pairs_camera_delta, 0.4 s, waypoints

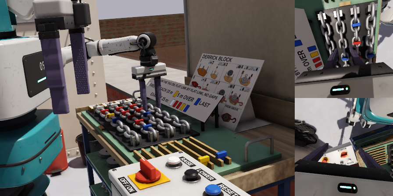R -133 -4 588, 8 97 24, 7 -24 97, 128. L 18 32 1308, 8 97 25, -91 17 -38, 48. Base. Camera 454, -8 -97 -24

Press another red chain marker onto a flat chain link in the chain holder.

R: position x=+0 y=+0 z=+0 | L: position x=+28 y=+34 z=-146 rotation rx=-0.4 ry=+0.0 rz=+0.1 | base forward=+0 left=+0 turn_left=+0.0
